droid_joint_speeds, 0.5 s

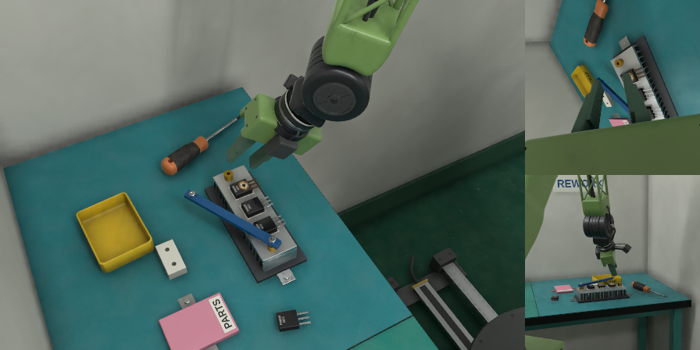R joints 4 32 133 -1 -21 -109, 767 -45 107, 58 -3 -81, -78 -29 -55, 33. Torso joints 599. Base. Camera 625 533 769, 12 -64 -76, -99 -17 -1

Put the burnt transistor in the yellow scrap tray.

[-0.05, 0.00, -0.07, 0.64, 0.27, 0.64, 0.68, 0.000, 0.000, 0.000, 0.000]
